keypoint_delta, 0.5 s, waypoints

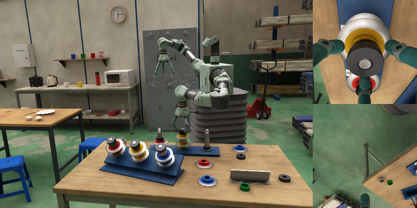R 57 185 2049, 0 100 0, 8 0 -100, 142, tips 0 -82 147, 71 41 147, -71 41 147. L 145 498 1475, 0 100 0, 34 0 -94, 64, tips 0 40 147, 34 -20 146, -35 -20 146. Base. Camera 647, -1 21 98, 100 5 0

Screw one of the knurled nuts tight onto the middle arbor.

R500500500500500500500500500 L499501500506499520495499482t500494500i495503500m505503500 B500500500
